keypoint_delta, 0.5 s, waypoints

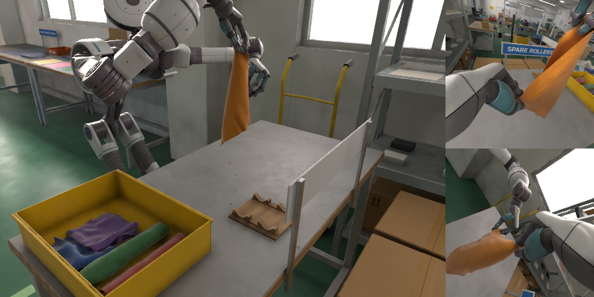R 67 162 1219, 39 90 -18, 42 0 91, 0, tips 21 49 153, 32 61 154, 6 60 154. L 113 354 1334, -43 75 -51, -76 -1 65, 0, tips 20 -46 153, 31 -61 154, 6 -59 154. Base. Camera 1465, 0 42 91, 100 -1 0

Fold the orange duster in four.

R499502506468506489478506483t504528488i497481491m501493495 L500479510513517517513517517t505470487i497519491m501508495 B499500500
